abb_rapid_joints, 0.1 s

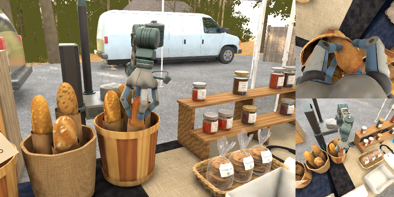R joints 39 59 32 67 31 72 62, 45 -566 1041, -17 -9 -98, -97 18 15, 33, tips 0 -23 157, 42 0 156, 0 29 158, -39 0 157. Torso joints 590. Camera -184 -1277 1319, 33 90 -29, 94 -35 0
MoveAbsJ [39.3,58.6,32.2,66.7,30.7,72.4,62.0], vmax, fine, tool0;
g_MoveTo 32.9;
Set_thumb [0.0,-22.9,156.9];
Set_index [41.6,0.0,156.3];
Set_middle [0.0,28.9,157.6];
Set_ring [-39.0,0.0,156.9];
Set_torso [590.4];

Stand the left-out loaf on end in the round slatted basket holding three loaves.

MoveAbsJ [39.4,58.5,33.0,66.9,30.4,72.0,62.1], vmax, fine, tool0;
g_MoveTo 17.5;
Set_thumb [0.0,-17.7,154.9];
Set_index [39.1,0.0,155.9];
Set_middle [0.0,19.6,154.1];
Set_ring [-34.1,0.0,155.7];
